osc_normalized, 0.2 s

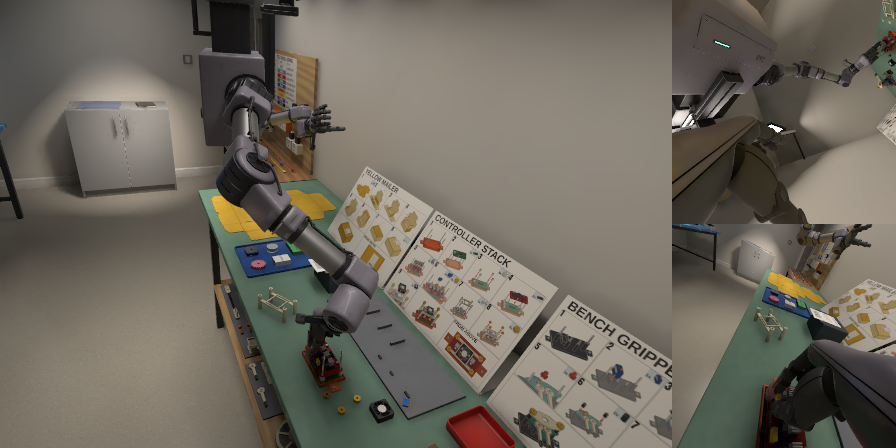R 165 -620 58, -18 2 -98, 15 99 -1, 0, tips 15 36 124, 21 57 125, 5 45 63, -12 43 56, -28 41 51. L 358 107 417, 74 -64 18, 66 65 -39, 96, tips 15 12 123, 26 -105 124, 5 -106 125, -16 -106 122, -40 -102 103. Base. Camera 7 -1305 727, 24 87 -44, 97 -23 7

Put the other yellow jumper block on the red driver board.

[-0.001, -0.005, -0.003, 0.027, 0.035, 0.007, 0.99, 0.000, 0.000, 0.000, 0.000, 0.000, 0.000, 0.000, 0.000, 0.000, 0.000, 0.000, 0.000, 0.000, 0.000, 0.000, 0.000, 0.000, 0.000, 0.000, 0.000, 0.000, -1.00, 0.000, 0.000, 0.000, 0.000, 0.000, 0.000, 0.000, 0.000, 0.000, 0.000, 0.000, 0.000, 0.000, 0.000, 0.000, 0.000, 0.000, 0.000]
